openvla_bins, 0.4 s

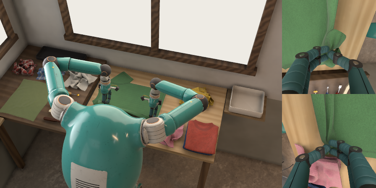R 68 141 2025, -8 85 52, 29 -48 83, 0, tips 0 -5 142, 12 7 145, -12 7 145. L -215 48 2042, -4 78 63, -23 60 -76, 0, tips 0 5 142, 12 -7 145, -12 -8 145. Base. Camera 2407, -2 -66 -75

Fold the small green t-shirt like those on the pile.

128 130 129 139 131 126 0 128 128 128 128 128 128 128 128 128 128 128 128 128 128 128 0 128 128 128 128 128 128 128 128 128 128 128 128
